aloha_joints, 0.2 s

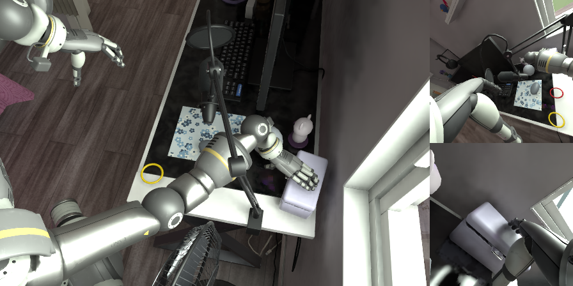R joints 73 -1 -18 41 146 84 -107, 798 -230 65, 1 -21 -98, 49 -85 19, 81, tips 13 -31 90, 18 113 87, 4 113 89, -11 111 88, -26 103 72. L joints 120 38 -57 136 86 -115 91, 458 87 415, 0 0 -100, -100 0 0, 81, tips 13 10 103, 18 -89 104, 3 -90 105, -11 -90 102, -24 -88 86. Torso joints 192. Camera 382 -459 957, 29 42 -86, 83 -56 0
[2.102, 0.661, -1.001, 2.376, 1.500, -2.012, 1.596, 1.00, 0.013, 0.010, 0.103, 0.018, -0.089, 0.104, 0.003, -0.090, 0.105, -0.011, -0.090, 0.102, -0.024, -0.088, 0.086, 1.283, -0.024, -0.315, 0.712, 2.557, 1.461, -1.871, 1.00, 0.013, -0.031, 0.090, 0.018, 0.113, 0.087, 0.004, 0.113, 0.089, -0.011, 0.111, 0.088, -0.026, 0.103, 0.072, 0.192]

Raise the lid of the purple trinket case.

[2.093, 0.663, -1.006, 2.377, 1.494, -2.008, 1.594, 1.00, 0.013, 0.010, 0.103, 0.018, -0.089, 0.104, 0.003, -0.090, 0.105, -0.011, -0.090, 0.102, -0.024, -0.088, 0.086, 1.280, -0.021, -0.316, 0.733, 2.547, 1.476, -1.883, 1.00, 0.013, -0.031, 0.089, 0.018, 0.111, 0.088, 0.005, 0.112, 0.089, -0.011, 0.111, 0.088, -0.026, 0.105, 0.070, 0.192]
